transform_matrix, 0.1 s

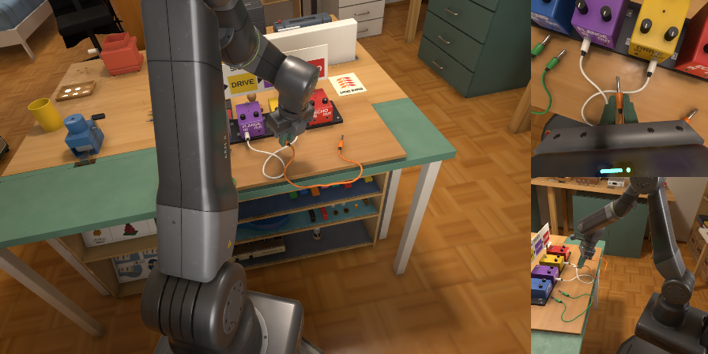R 565 -11 77, 24 25 -94, 73 -68 0, 12. Camera -105 -208 631, 66 27 -70, 26 -96 -13
matrix: 0.640 0.730 0.241 0.565 0.684 -0.684 0.255 -0.011 0.351 0.002 -0.936 0.077; gripper: 0.012

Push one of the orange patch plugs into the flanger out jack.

matrix: 0.769 0.571 0.288 0.565 0.536 -0.821 0.199 0.032 0.350 0.001 -0.937 0.075; gripper: 0.000
